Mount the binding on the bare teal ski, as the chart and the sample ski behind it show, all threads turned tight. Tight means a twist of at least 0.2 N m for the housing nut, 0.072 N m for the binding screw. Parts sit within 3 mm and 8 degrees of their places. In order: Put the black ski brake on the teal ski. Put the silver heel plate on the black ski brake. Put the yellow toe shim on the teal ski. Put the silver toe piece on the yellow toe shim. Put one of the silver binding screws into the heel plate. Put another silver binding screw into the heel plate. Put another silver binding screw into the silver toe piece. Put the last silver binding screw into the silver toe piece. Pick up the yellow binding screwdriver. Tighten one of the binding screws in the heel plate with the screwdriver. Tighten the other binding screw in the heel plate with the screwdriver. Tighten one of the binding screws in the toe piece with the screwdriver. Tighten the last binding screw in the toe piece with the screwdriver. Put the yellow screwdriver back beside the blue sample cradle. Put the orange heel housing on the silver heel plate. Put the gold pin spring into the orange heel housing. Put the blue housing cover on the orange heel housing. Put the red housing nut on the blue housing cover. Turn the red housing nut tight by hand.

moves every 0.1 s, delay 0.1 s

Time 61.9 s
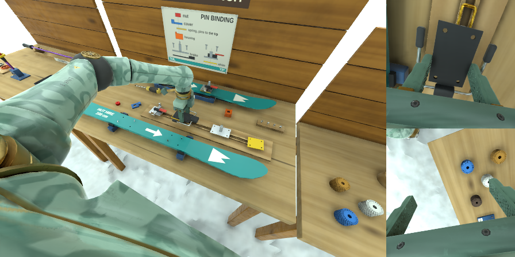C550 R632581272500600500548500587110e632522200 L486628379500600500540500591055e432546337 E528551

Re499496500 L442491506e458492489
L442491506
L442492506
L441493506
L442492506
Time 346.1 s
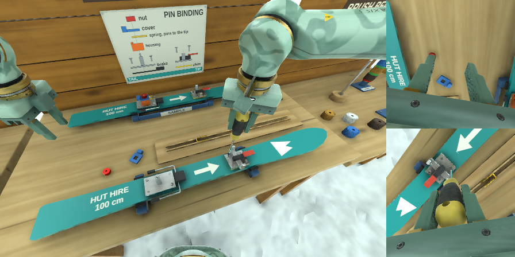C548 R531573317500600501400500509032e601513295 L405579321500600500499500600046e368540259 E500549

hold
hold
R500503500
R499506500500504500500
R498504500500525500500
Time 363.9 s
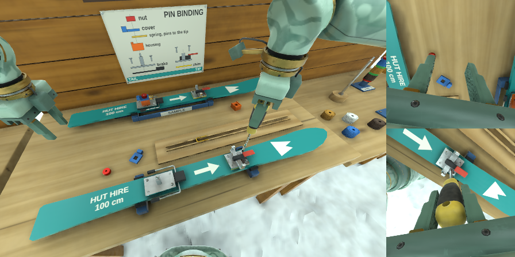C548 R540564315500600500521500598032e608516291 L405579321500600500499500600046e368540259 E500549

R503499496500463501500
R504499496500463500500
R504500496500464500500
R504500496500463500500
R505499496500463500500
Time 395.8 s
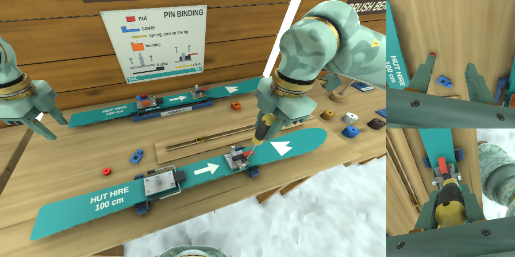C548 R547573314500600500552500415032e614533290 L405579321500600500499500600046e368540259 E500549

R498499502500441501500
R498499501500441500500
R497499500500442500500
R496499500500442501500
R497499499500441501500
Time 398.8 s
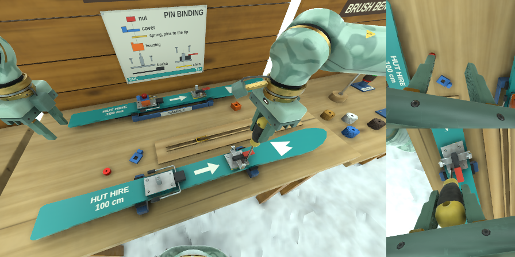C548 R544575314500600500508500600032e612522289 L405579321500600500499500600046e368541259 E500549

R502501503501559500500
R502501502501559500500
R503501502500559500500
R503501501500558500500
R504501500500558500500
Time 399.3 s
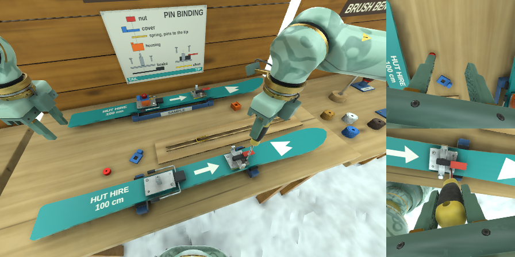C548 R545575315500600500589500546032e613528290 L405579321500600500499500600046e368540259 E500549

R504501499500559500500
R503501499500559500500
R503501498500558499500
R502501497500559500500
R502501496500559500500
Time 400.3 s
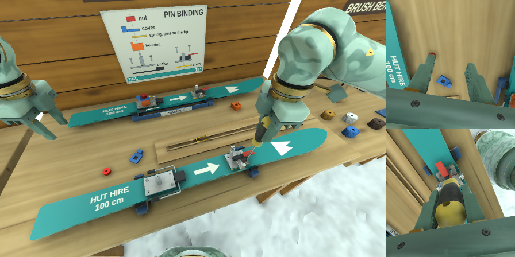C548 R548575313501600500471501404032e613541290 L405579321500600500499500600046e368540259 E500549

R497501497500557501500
R500499500500498500500
hold
hold
hold
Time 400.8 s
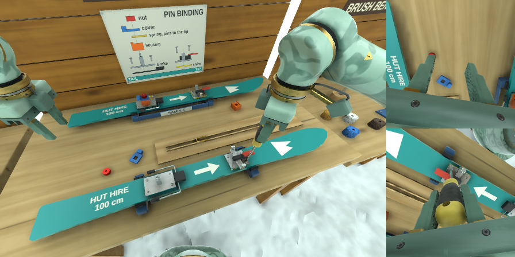C548 R547574313501600500452501413032e613542290 L405579321500600500499500600046e368540259 E500549

hold
R500499499500502500500
R500498499500504500500
R500497499500504500500
R500496499
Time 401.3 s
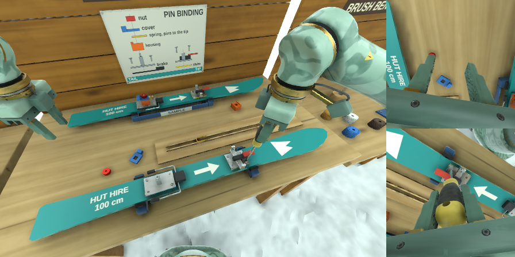C548 R547574312501600500448501415032e613542291 L405579321500600500499500600046e368540259 E500549

R500495500
R500494500
hold
R500498499
hold
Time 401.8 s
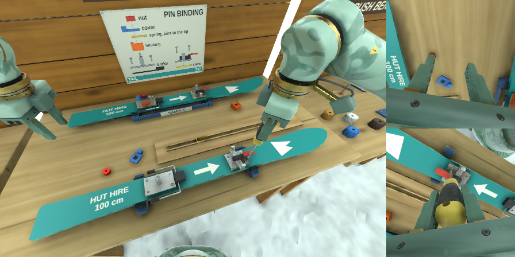C548 R547572312501600500448501415032e612540291 L405579321500600500499500600046e368540259 E500549

hold
R498487500 L514494500500500496500
R493474500502498503500 L529488501500500491500
R474474500506492510500 L542483501500500488500
R455481500509486518500 L551480501500500485500
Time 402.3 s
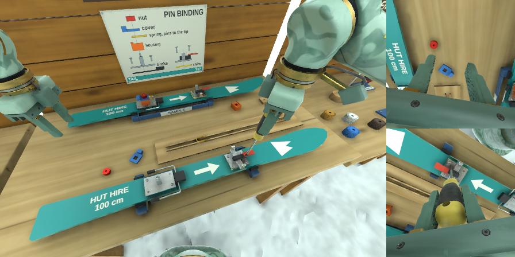C548 R542564312494600504452501412032e610538293 L416574321511599500499500600046e370540263 E500549

R443488504509483523500 L555478502500500483500
R439494507509481525500 L557477503500500482500
R438498512508481526500 L558477503500500482500
R441501515506483526500e469546506 L557476502500500482500
R446503517504485523500e468543503 L557475502501500482500
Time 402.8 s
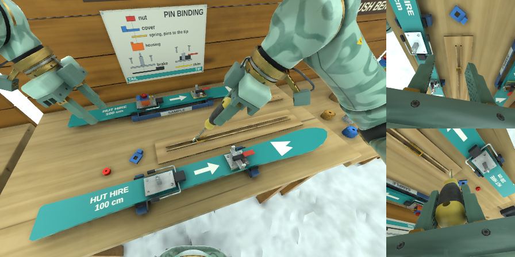C548 R510561317448585508485500401032e595557299 L447562322542591500499501600046e376540274 E500549

R453504517502487520500 L557476502501500483500
R464504513501490515500 L555478502500500483500
R477503508501494510500 L551482502500500485500
R489501504 L541495501501500489500
R497500501501499502500 L532509500501499494500
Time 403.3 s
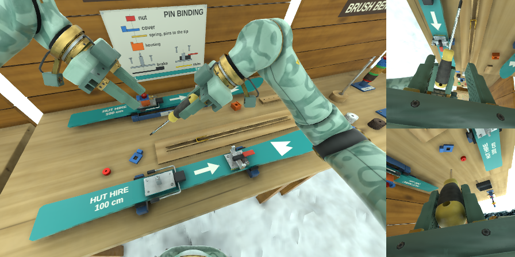C548 R493562323429571500501500400032e584568299 L475553323564577500500500600046e386544286 E500549

L522515499
L515514500500500499500
L507509500
R500500499
L500500499
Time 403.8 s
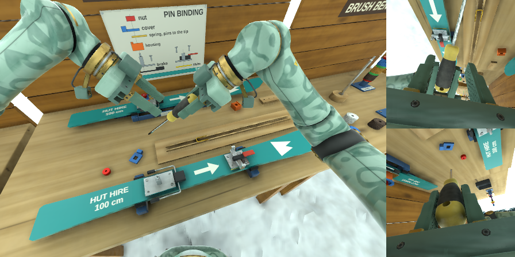C548 R493562323429570500501501400032e584568299 L482558323566575500499500600046e389548288 E500549

hold
hold
hold
L505506499
L510514499
L512517500
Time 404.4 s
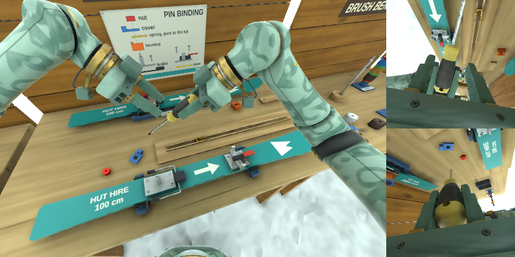C548 R493562323429570500501501400032e584568299 L483560323566575500499500600046e390550289 E500549

L512516500
L511515499
L509512499501499500500
L505507499
hold
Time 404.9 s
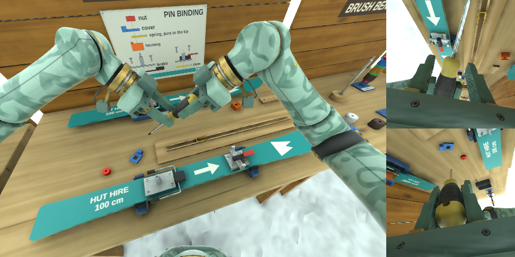C548 R493562323429570500501501400032e584568299 L489569323566575501499500600046e393554290 E500549

hold
L500499500500500500460
L500500500500500500460
L500500500500500500468
hold
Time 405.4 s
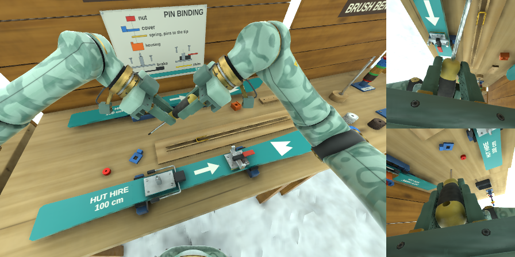C548 R493562323429570500501501400032e584568299 L489569323566575501498500600026e393554290 E500549

L500499499
hold
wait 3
R500499500500500500520
hold
R500500499
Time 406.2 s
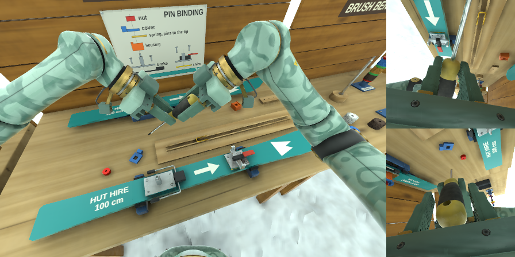C548 R493562323429570499501501400052e584568299 L489569323566575501498500600026e393554290 E500549

hold
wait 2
R509491499
R517482499
R520479500
R522481500500500499500
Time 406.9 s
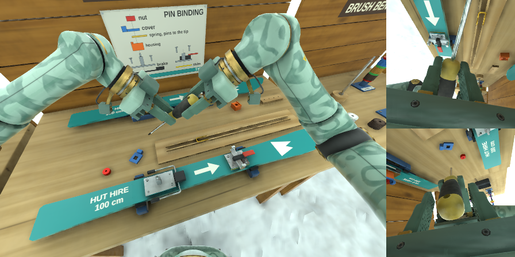C548 R499556323429570500501501400052e588565299 L489569323566575501498500600026e393554290 E500549

R529491499500500496500
R538502498500500493500
R550511498500500489500
R559516498500500486500 L498501501500500501500
R563517497500500485500 L487506508500499505500
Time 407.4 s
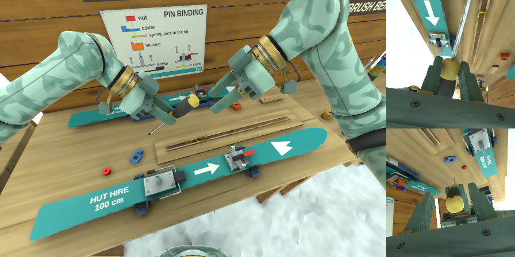C548 R519557323439579500501501400052e605558293 L489569323566575501498500600026e393554290 E500549

R564517497499500485500 L473511517499497509500
R564517498499500484500 L460517525499496514500
R564517498500500484500 L452522531499495518500
R564517497500500484500 L448523534499494519500
R565517497500499484500 L446524535498493519500
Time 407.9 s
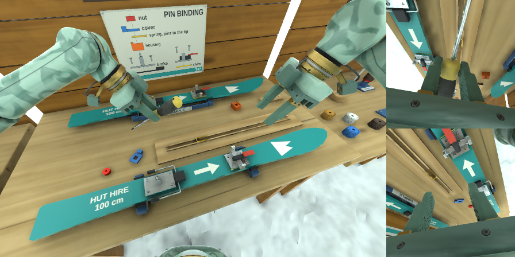C548 R558568322466594500501501400052e624548277 L467579338543590504490501600026e391549289 E500549

R565517497500499484500 L446524534498493519500
R565517498500500484500 L447523534498494520500
R563516498500500485500 L448523534497494520500
R557514498500500486500 L451523533497494518500
R544511498500500488500 L461525525498496514500
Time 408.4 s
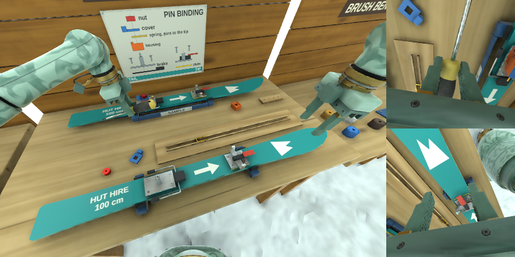C548 R589576321490600500501500400052e634541262 L441591355512599501479501598026e396547294 E500549

R529507499500500492500 L474527516499497510500
R514503499 L487531507
R505500500500500498500 L496534502500500502500
L499535500
R499500500 L500534499
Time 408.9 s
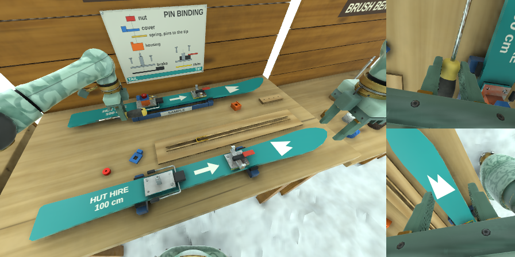C548 R600578321500600500501500400052e635540260 L431608362500600499476501597026e401554295 E500549

L501530499
L501523499
L500512499
hold
hold
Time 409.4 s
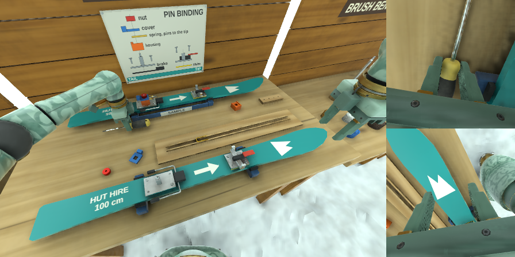C548 R600579321500600500501500400052e635540260 L431621361500600500476501597026e402560295 E500549

hold
L500499500
L500501500
L500503500
L500504499
L500504499
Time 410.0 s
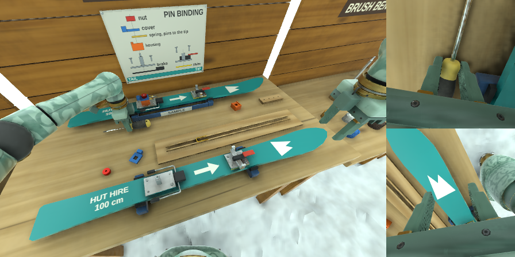C548 R600579321500600500501500400052e635540260 L431622362500600500476501597026e403560295 E500549

L500504500
L500504500
L500504499
L500500500
hold
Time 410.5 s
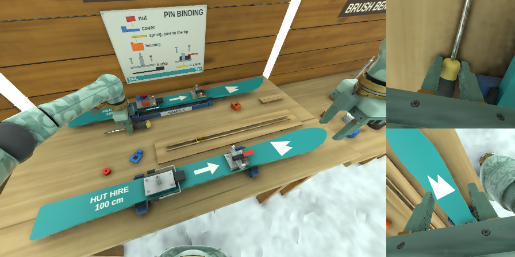C548 R600579321500600500501500400052e635540260 L431623362500600500476500597026e403561295 E500549

hold
L500500499
hold
hold
L500500499500500500518
hold
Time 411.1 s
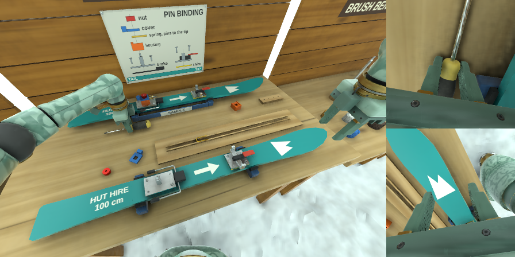C548 R600579321500600500501500400052e635540260 L431623362500600500476500597026e403561295 E500549

hold
hold
hold
hold
L500488500
L500476499
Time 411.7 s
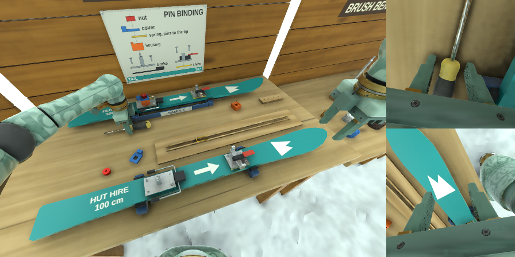C548 R600579321500600500501500400052e635540260 L431621362500600500476500597044e402560295 E500549

L497470495
L493469488
L485468476500500500500
L477466465
L473465459
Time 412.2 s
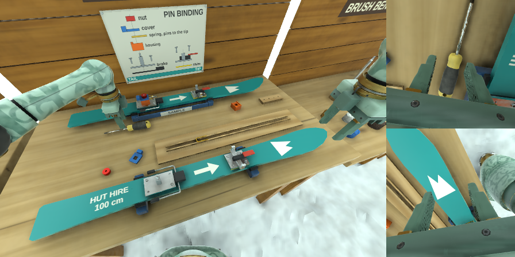C548 R600579321500600500501500400052e635540259 L426606354500600500476500597044e389552287 E500549

L473466458
L473466458
L474466458499500500500
L475467460
L476470463
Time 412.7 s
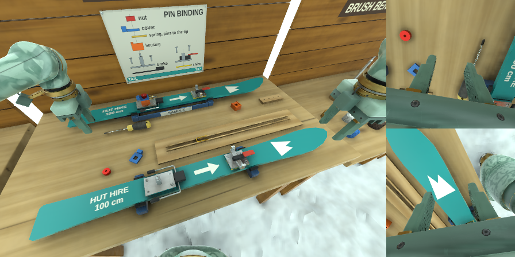C548 R600579321500600500501500400052e635540260 L412587331500600501476499597044e372541267 E500549

L482478472
L488485482
L494492491
hold
hold
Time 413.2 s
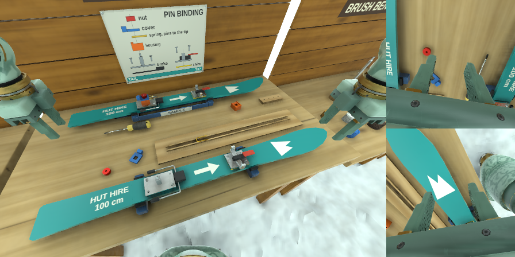C548 R600579321500600500501500400052e635540260 L405579320500600500476500597044e368538259 E500549

hold
B500499505
B500497519
B501495536
B501493546
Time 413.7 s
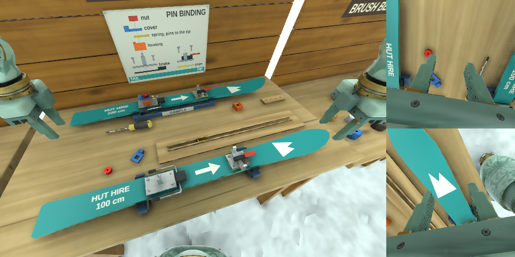C548 R600579321500600500501500400052e635540260 L405579321500600500476500597044e368538259 E500549

B501493545
B501495533
B500498515
hold
hold
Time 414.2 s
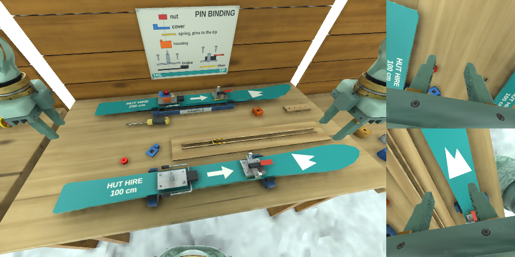C548 R600579321500600500501500400052e635540260 L405579320500600500476500597044e368538259 E500549

hold
hold
B500500501
B500499511
B500496528
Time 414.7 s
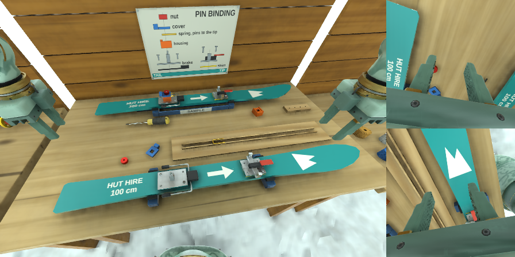C548 R600579321500600500501500400052e635540260 L405579321500600500476500597044e368538259 E500549

B501494542
B501494546
B500495539
B500497522
hold
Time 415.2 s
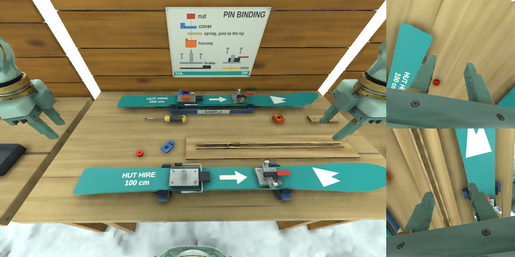C548 R600579321500600500501500400052e635540260 L405579321500600500476500597044e368538259 E500549

hold
hold
hold
R500500501500498500500
R501507509500491499500
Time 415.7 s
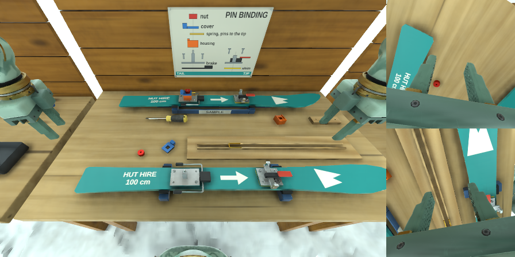C548 R600579322500600500504500400052e635540260 L405579321500600500476500597044e368538259 E500549

R502514519501481497500
R502520529502472496500
R502524535502465495500
R502526537503462495500
R503527538504462496500
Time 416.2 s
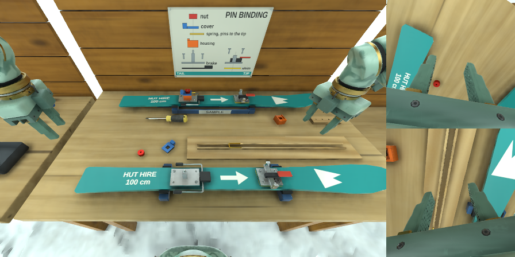C548 R601590337506600505554501416052e630544270 L405579320500600500476500597044e368538259 E500549

R503527538504462496500
R503527538505461496500
R503527539506461497500
R502526539506462498500
R502526537506463499500
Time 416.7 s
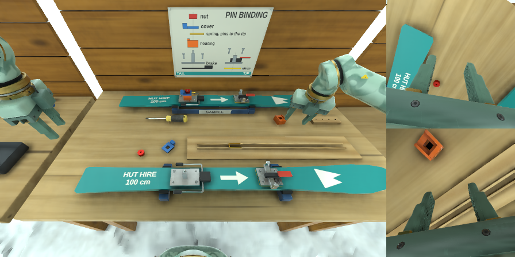C548 R602605359504598517596500473052e622549280 L405579321500600500476500597044e368538259 E500549

R503524534506466500500
R502518526505474500500
R501511517504483499500
R501505508503491500500
hold
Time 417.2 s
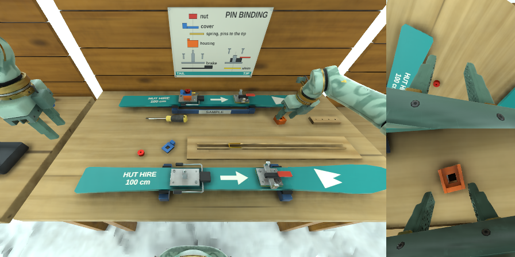C548 R603614371496597524599500516052e615554286 L405579320500600500476500597044e368538259 E500549

hold
hold
R501506504
R502512508
R502514507
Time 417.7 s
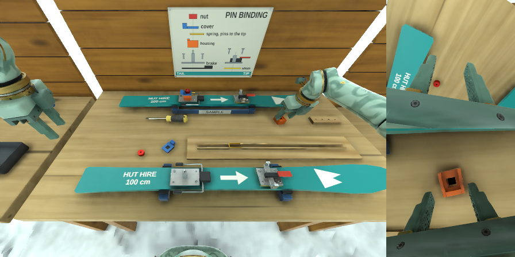C548 R603617373496597524599501516052e613555288 L405579320500600500476500597044e368538259 E500549

R501513505500499499500
R500511503
R500510502
R499506501
hold
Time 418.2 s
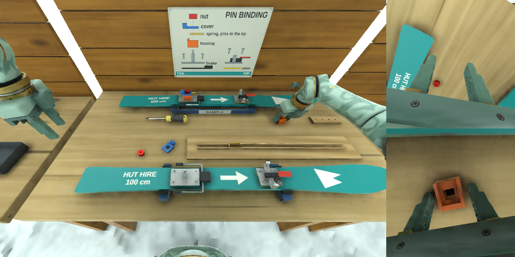C548 R603623375496597524599500517052e609558290 L405579320500600500476500597044e368538259 E500549

hold
R501499499500500500474
hold
hold
hold
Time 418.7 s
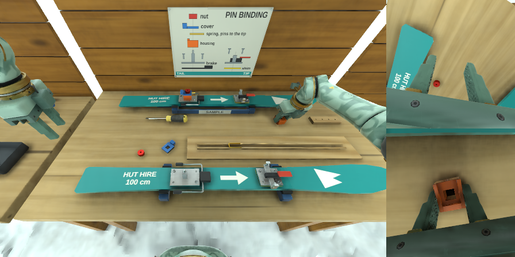C548 R603623375496597524599500517035e609558290 L405579320500600500476500597044e368538259 E500549

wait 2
R495491497500502500500
R488484492500506500500
R475484483500512500500
R462487474500517500500
R455488469500520500500
